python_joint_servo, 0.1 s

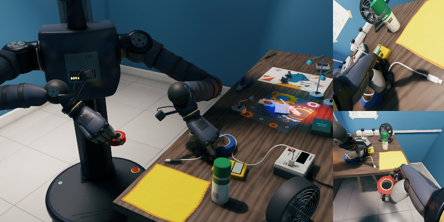R joints 85 32 -86 115 -117 49 -98, 471 72 80, -21 53 -82, 93 36 0, 36, tips 14 12 124, 15 81 126, 7 45 62, -10 43 56, -22 42 50. L joints 46 52 -40 112 32 -100 61, 548 340 1, -4 9 -100, -88 -48 -1, 4, tips 18 -33 107, 18 -61 108, 7 -43 74, -10 -40 66, -22 -39 60. Torso joints 486. Camera 1397 18 652, -86 21 -47, 24 97 -2
right.servo_j([1.491, 0.567, -1.496, 2.012, -2.037, 0.864, -1.714])
right.gripper.move(0.036)
right.move_thumb(0.014, 0.012, 0.124)
right.move_index(0.015, 0.081, 0.126)
right.move_middle(0.007, 0.045, 0.062)
right.move_ring(-0.010, 0.043, 0.056)
right.move_little(-0.022, 0.042, 0.050)
left.servo_j([0.796, 0.908, -0.695, 1.947, 0.556, -1.743, 1.066])
left.gripper.move(0.004)
left.move_thumb(0.018, -0.033, 0.107)
left.move_index(0.018, -0.061, 0.108)
left.move_middle(0.007, -0.043, 0.074)
left.move_ring(-0.010, -0.040, 0.066)
left.move_little(-0.022, -0.039, 0.060)
torso.move(0.486)

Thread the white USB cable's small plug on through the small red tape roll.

right.gripper.move(0.021)
right.move_thumb(0.015, 0.030, 0.122)
right.move_index(0.016, 0.064, 0.123)
right.move_little(-0.021, 0.042, 0.051)
left.gripper.move(0.000)
left.move_thumb(0.018, -0.037, 0.106)
left.move_index(0.019, -0.056, 0.108)
left.move_ring(-0.010, -0.040, 0.065)
left.move_little(-0.021, -0.039, 0.060)
